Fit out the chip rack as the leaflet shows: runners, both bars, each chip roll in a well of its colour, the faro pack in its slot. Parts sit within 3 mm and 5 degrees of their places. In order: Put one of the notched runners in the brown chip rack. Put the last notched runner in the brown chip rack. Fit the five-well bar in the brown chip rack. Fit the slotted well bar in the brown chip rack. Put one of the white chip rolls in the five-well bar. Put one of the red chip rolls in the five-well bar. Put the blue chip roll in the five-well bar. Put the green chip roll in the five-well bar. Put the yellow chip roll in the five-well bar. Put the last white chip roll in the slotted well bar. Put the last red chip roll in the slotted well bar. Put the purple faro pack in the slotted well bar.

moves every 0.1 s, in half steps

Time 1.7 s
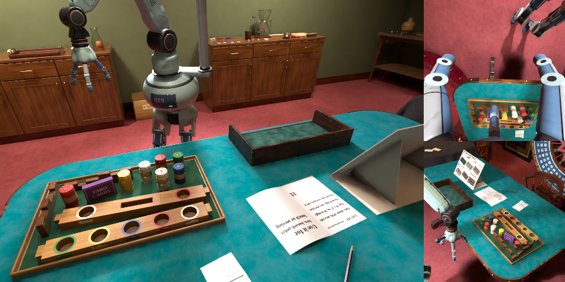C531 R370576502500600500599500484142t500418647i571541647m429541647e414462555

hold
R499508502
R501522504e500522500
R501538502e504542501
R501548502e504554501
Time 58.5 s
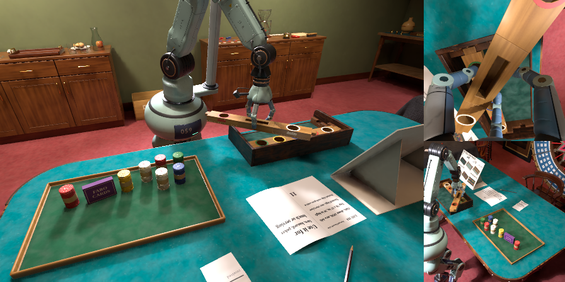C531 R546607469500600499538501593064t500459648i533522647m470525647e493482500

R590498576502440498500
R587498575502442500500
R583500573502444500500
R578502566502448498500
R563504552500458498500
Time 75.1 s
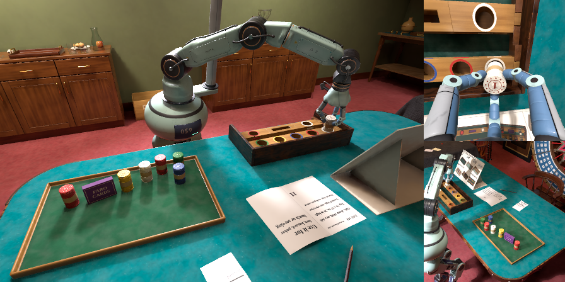C531 R623612478507598517598497480032t500476646i523512646m481512646e539529495

R501510504494500503500
R503508506490500504500t501524488m526484483
R503506508489500506500
R504508510489500506500
R506508509489500506500
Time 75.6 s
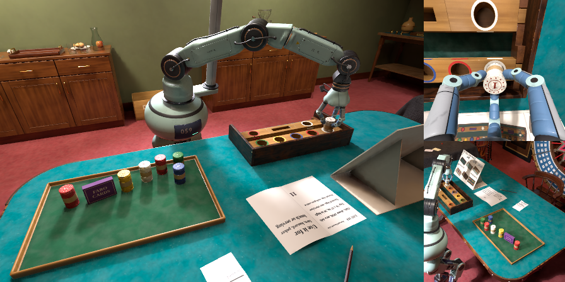C531 R624615479502600508598500480032t500476646i522512646m481511646e541531498

R505506507489500506500
R503508506490500504500
R503508504494500503500
R501508504496500503500
hold
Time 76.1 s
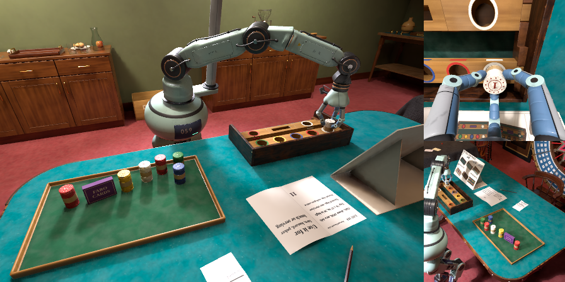C531 R624617480499600502598502480032t500476646i522512646m481511646e544534501

R500500502
hold
hold
Rt501516493i480487489m518489490
Rt500504498i495497498m505497498
R500498500t500498500i501501500m499501500
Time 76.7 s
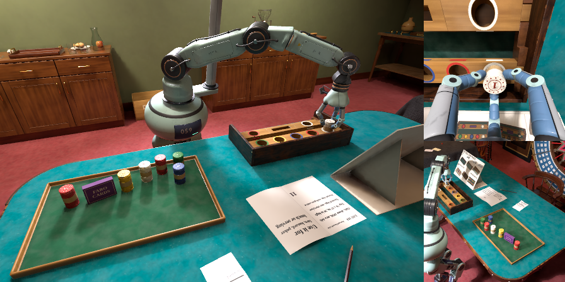C531 R624617481499600502598502480034t500475646i523513646m480511646e544534501

Rt500497500i503502500m497502500
Rt500494500i505503500m494504500
Rt500491500i508505500m490506500
Ri505503500m492505500
R500498500t500496500m495503500
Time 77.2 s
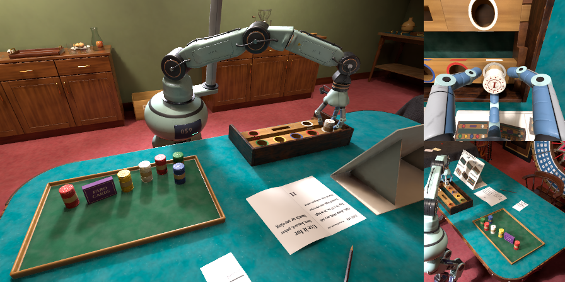C531 R624617481499600502598502480054t500465646i530517646m470517646e544534501

R500486500
R500468500
R487458496
R470458491
R438468482
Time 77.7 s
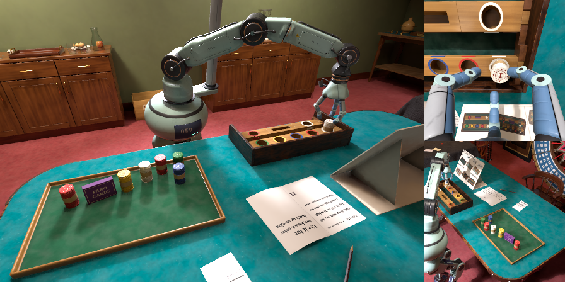C531 R621609480499600502598501480054t500465646i530517646m469518646e540527500

R408480471
R387488464500500500500
R376494462
R374500462
R372504461
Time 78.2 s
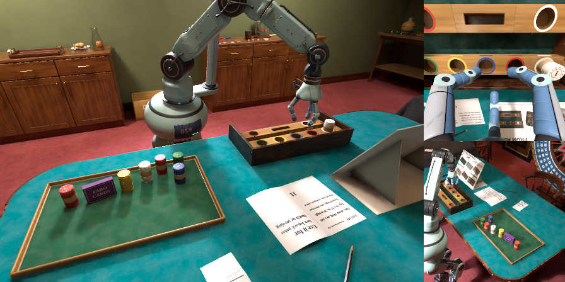C531 R588606469500600502598500480054t500465646i530517646m469518646e520502496

R374504462
R372502461
R376502462498500502500
R374502462
R376502462
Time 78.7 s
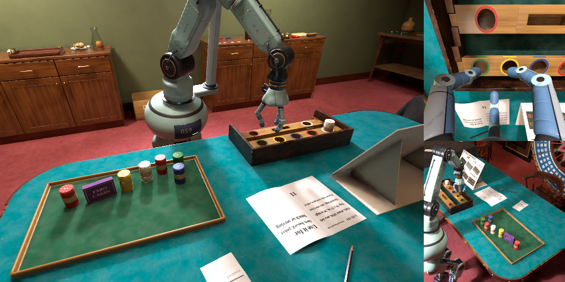C531 R554607458500600501598500480054t500465646i530517646m469518646e501489494

R376504460
R374504460
R374502460
R376502462
R374502460500500500500
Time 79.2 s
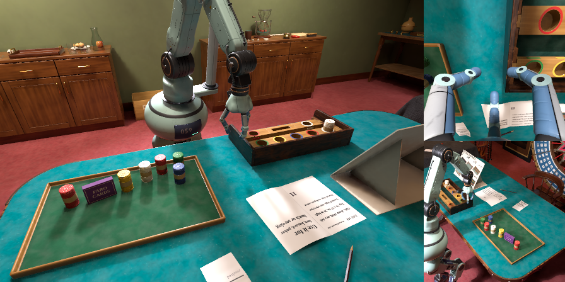C531 R519608447500600501598500480054t500465646i530517646m469518646e485482493

R376504460
R374504460498500502500
R374504460
R376502460
R375502458
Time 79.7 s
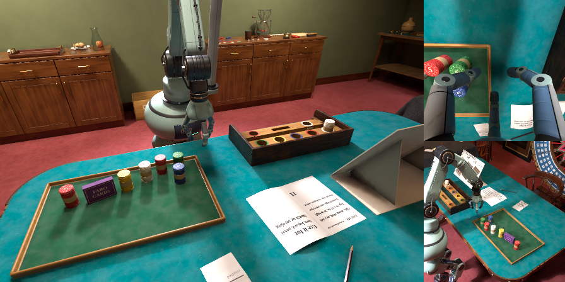C531 R485609437501600501598499480054t500465646i530517646m469518646e474480492

R373504458
R378504462
R382504463498500502500
R406502469
R431502477
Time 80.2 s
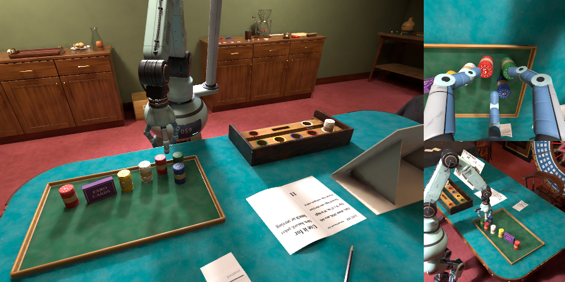C531 R456610427501600500598499480054t500465646i530517646m469518646e465482485

R461502484
R485502492
hold
R500500500500500500500
hold
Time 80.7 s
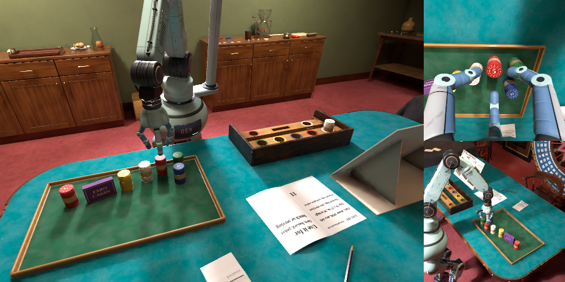C531 R452610426500600500598500480054t500465646i530517646m469518646e463483483

hold
R502520498
R502542498
R500550500
R500548500
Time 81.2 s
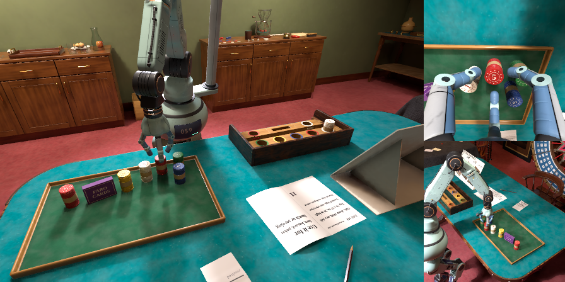C531 R452618426500600500598500480054t500465646i530517646m469518646e463486478

R500542502
R500530502
R500514500
R500506500
hold
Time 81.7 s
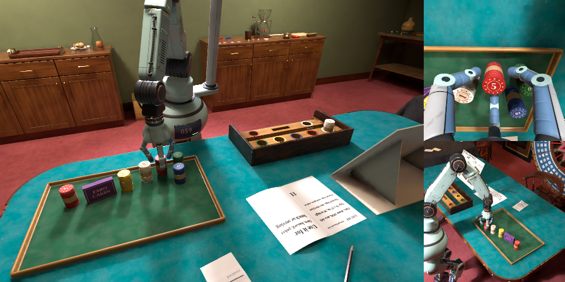C531 R452624426500600500598500480054t500465646i530517646m469518646e462490474

hold
Rt500505500i496498500m503498500
hold
Rm503498500
Rt500505500i496498500m503498500
Rt500505500i496498500m503498500
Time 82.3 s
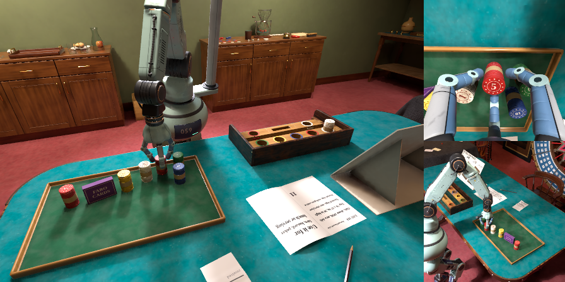C531 R452624426500600500598500480045t500470646i526515646m473516646e462490474

Rm503498500
Rt500505500i496498500m503498500
Rt500499500i496498500m503498500
Rm503498500
Ri501500500m501500501
Rt500511497i489494495m510495496
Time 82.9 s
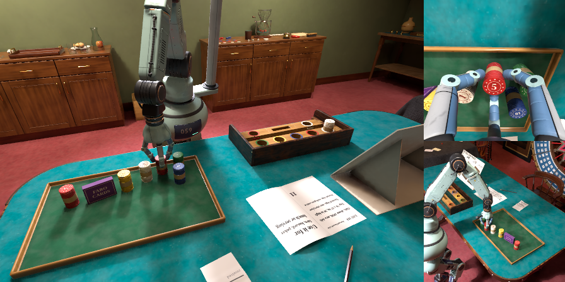C531 R452624426500600500598500480038t500472647i522513647m476513647e462490474

Rt500521492i478487488m521488489
Rt500523490i474485485m525486485
Rt500517493i479488489m520488489
Ri480488489
hold
hold
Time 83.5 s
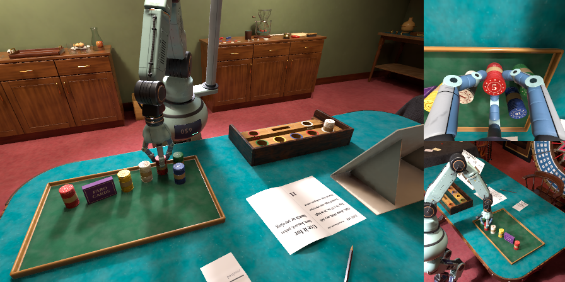C531 R452624426500600500598500480033t500476646i520512646m478513646e462490474

R500470500
R500442500
R506426501
R515426504t500518492i478487488m521487489
R538432510t500520490i476486485m524486486
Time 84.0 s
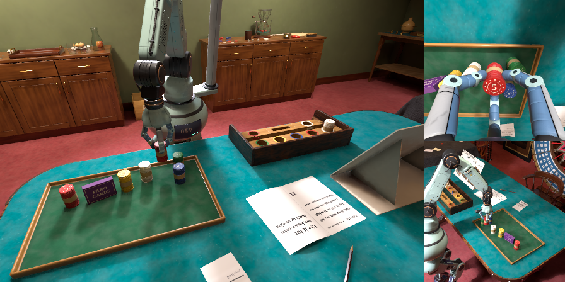C531 R455608426500600500598500480033t500476646i520512646m478513646e464483484

R562446518502500502500t500522489i473484483m527484484
R583464525504500501500t500523488i472484482m528484483
R598478528
R605490531504500499500
R607498533504500499500
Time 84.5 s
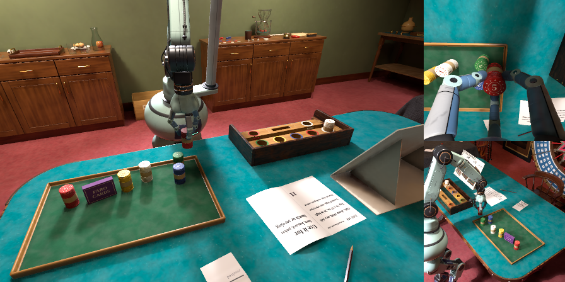C531 R479601434499600502598502480032t500477646i520512646m478513646e471478494

R607500531504500499500
R609500531504500499500
R609502531504500499500
R609502531504500499500
R609502531504500499500
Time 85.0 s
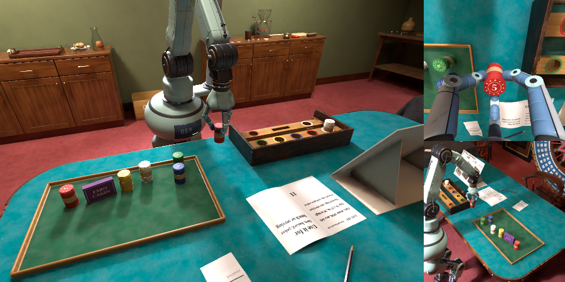C531 R508601443497600505598504480032t500477646i520512646m478514646e478479495

R609500531504500499500
R609500533504500499500
R609502531504500499500
R607502531
R609502533504500497500
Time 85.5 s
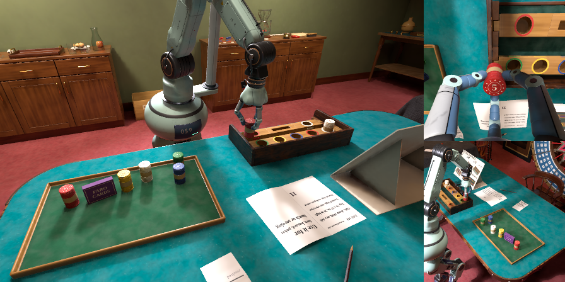C531 R534601451496600508598506480032t500477646i520512646m478514646e489484493

R607502531506500497500
R607502531506500499500
R609500531
R609500531504500499500
R607502531
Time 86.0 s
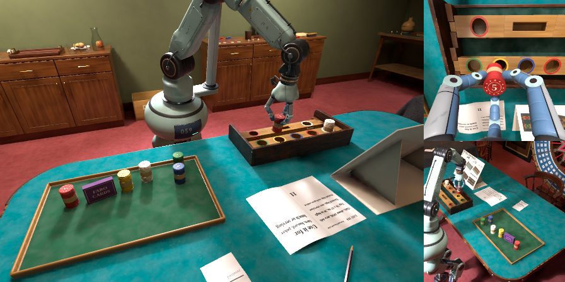C531 R566601461495599512598507480032t500477646i520512646m478514646e505492491

R607502531504500499500
R607502531504500499500
R607502531504500499500
R607504531i471485482m527482483
R600510530502500500500
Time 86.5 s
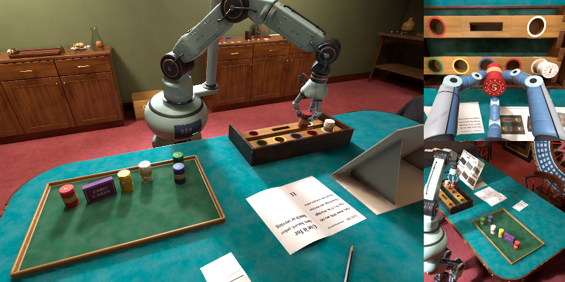C531 R595602470494599515598509480032t500477646i520512645m478514646e523506492

R583516525504500499500
R560522518
R530526507
R509526503
R500516500
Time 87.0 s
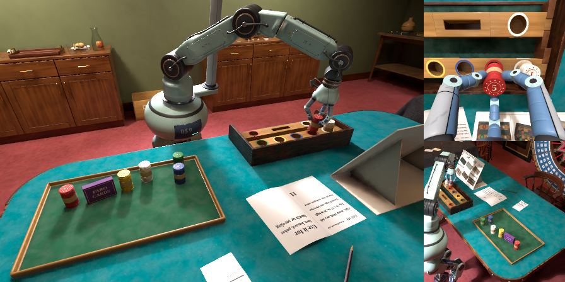C531 R606608473494598517598509481032t500477646i519512645m478513646e533519493

hold
hold
hold
R500502500
R500506500500500498500
R498510500499500496500
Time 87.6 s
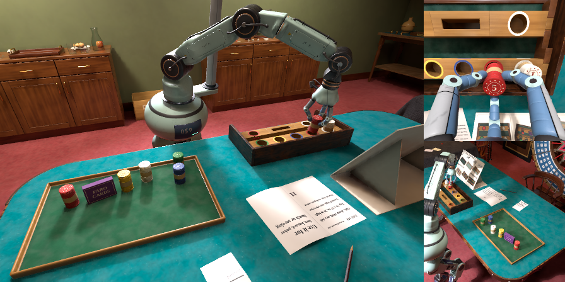C531 R606609473495598517598508481032t500477646i519512645m478513646e533519493

R498510500497500496500
R498508500
R500506500
R501506496
R503504491
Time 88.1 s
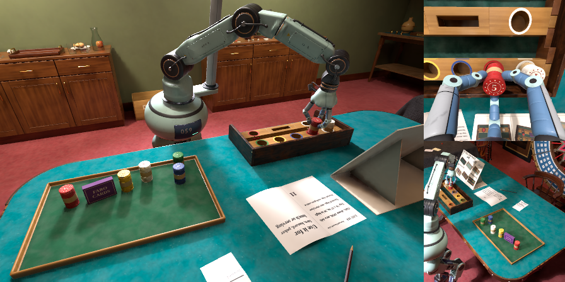C531 R606612473497599515598506480032t500477646i519512645m478513646e533519493

R503502491
R501504496498500498500
R502508498
R500510502493500497500
R501510504489500496500
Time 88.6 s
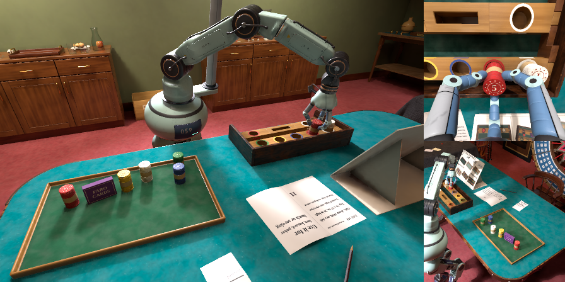C531 R606613472497599514598505480032t500477646i519512645m478513646e533519493

R499508506487500496500
R499508506487500496500
R499508506487500496500
R499508506489500496500
R499508506491500495500
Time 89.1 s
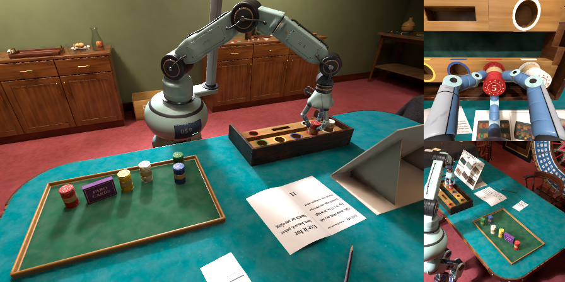C531 R605616474501600503598500480032t500477646i519512645m477513646e531514496

R499510504493500497500
R499508504495500497500
R500504502
R500502500498500500500
R500502500
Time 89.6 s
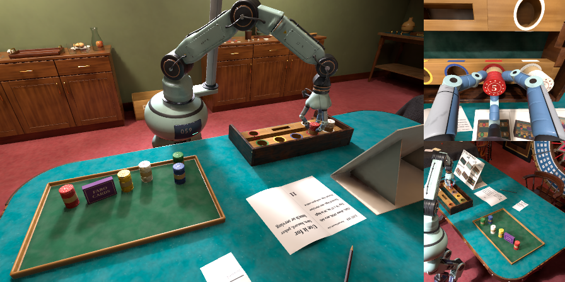C531 R605617475502600499598497480032t500477645i519512645m477513646e531513497

hold
Rt500516493i479489489m521488489
R500500500t500505499i494497498m507496498
Rt500499500i501500500m499500500
Rt500496500i503501500m498501500
Rt500494500i505503500m496502500
Rt500490500i510505500m493504500
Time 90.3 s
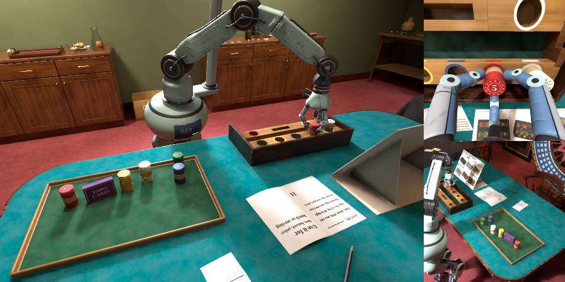C531 R605617475502600499598498480041t500472646i523515646m474515646e531513497

Ri509504500
Ri506502500m497502500
R500494500
R500476500t500500501i500500501
R498458498
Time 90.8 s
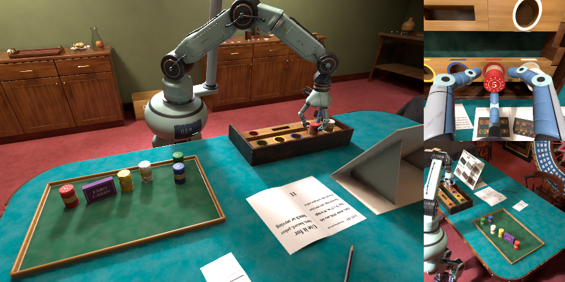C531 R605614475502600499598497480054t500465646i530518646m469518647e530512497

R485454494
R467460485
R436470470
R408478457
R392490451
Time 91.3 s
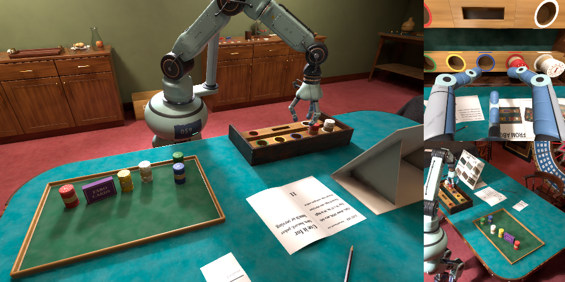C531 R589605467503600499598497480054t500465647i530518647m469518647e519501496

R386500448500500502500
R382504447
R379504445
R382502447500500502500
R384504446
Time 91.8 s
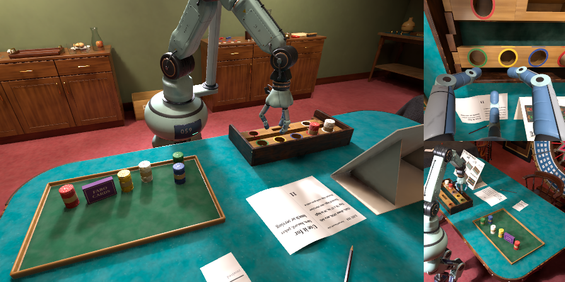C531 R557606452503600499598497480054t500465647i530518647m469518647e502490492

R382504447
R382504447501500504500
R381504445
R382504447
R381504445
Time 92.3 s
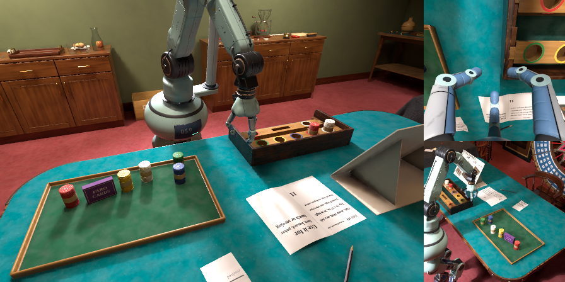C531 R528607439502600500598498480054t500465647i530518647m469518647e488485489

R381504445
R382504447
R382504447
R384506446
R383506444501500504500
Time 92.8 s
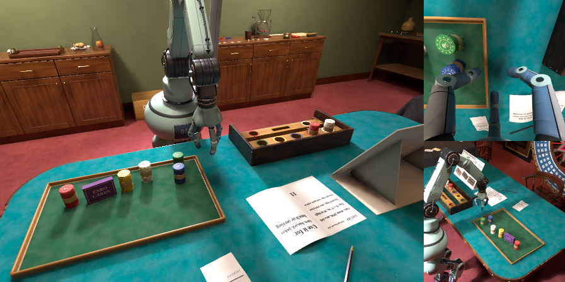C531 R492609423502600500598498480054t500465647i530518647m469518647e477485483

R386504446
R397504452
R418504461
R445504475
R473502486
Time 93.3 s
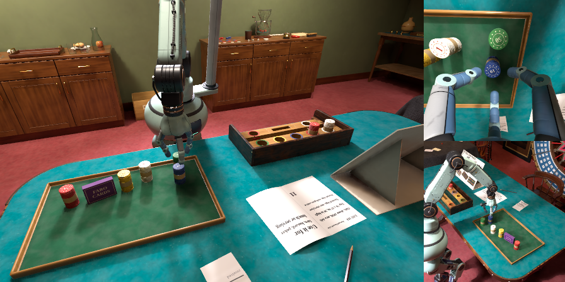C531 R471610413501600500598499480054t500465647i530518647m469518647e469488476

hold
hold
R502502500
R500520500
R500540500
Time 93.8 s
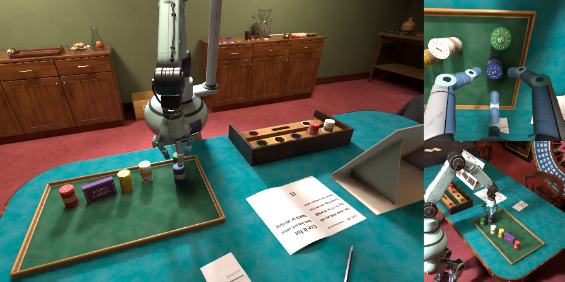C531 R470613412500600500598500480054t500465647i530518647m469518647e469489475

R502550498
R502550500
R500540500
R500530500
R500516502
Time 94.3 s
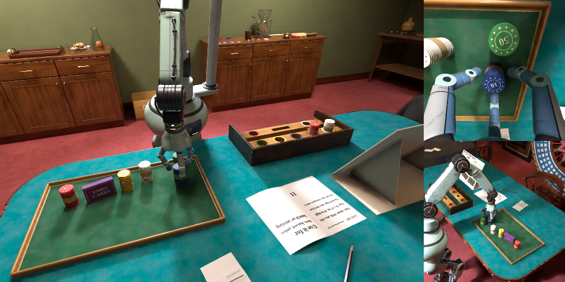C531 R470624412500600500598500480054t500465647i530518647m469518647e470495468

hold
hold
R500500500t500506500i495497500m504497500
hold
Rt500506500i495497500m504497500
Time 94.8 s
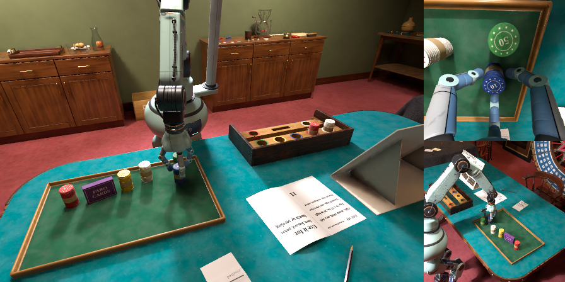C531 R470624412500600500598500480045t500471647i526515647m472516646e470495468

Rt500506500i495497500m504498500
Rt500506500i495497500m504498500
Rt500503500i495497500m504498500
Rt500499499i498498499m504498500
Ri500499499m504498500
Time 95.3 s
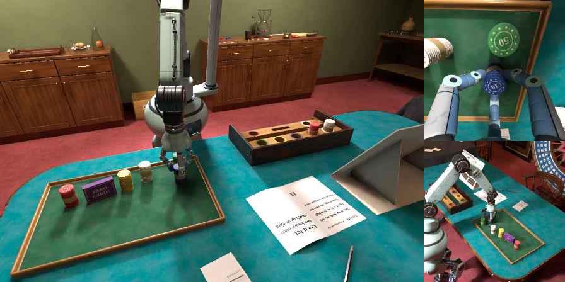C531 R470624412500600500598500480037t500474647i522513647m476514647e470495468

Rt500511496i488493495m510494496
Rt500520492i477487488m521488489
Rt500520492i476487487m521488488
Rm521488488
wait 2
R500474500m521488489
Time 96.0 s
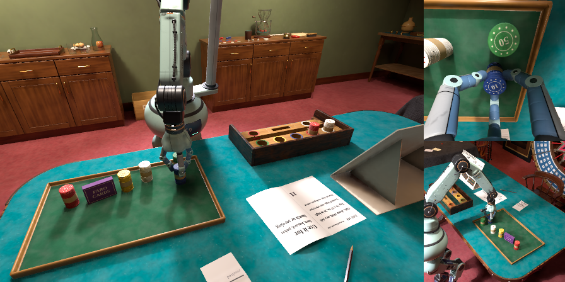C531 R470624412500600500598500480033t500477646i521512646m478513646e470495468

R500450500
R507440503
R520440509t500519492i476486487m522488488
R546444519502500502500t500521490i473484484m525486485
R570454531504502501500t500523489i470483481m528484483
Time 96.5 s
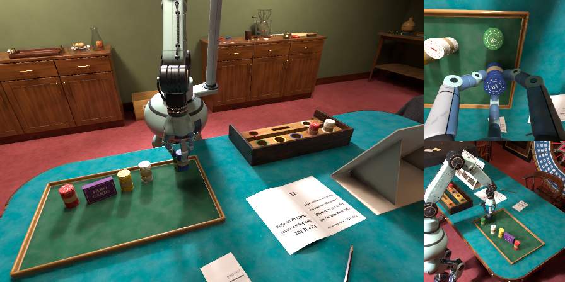C531 R475609414500600500598500480032t500477646i521512646m479513646e471488478

R585466538504502501500t500524488i469482480m529484482
R594476541504500501500
R598484542
R598490542504500499500
R597490545506500499500
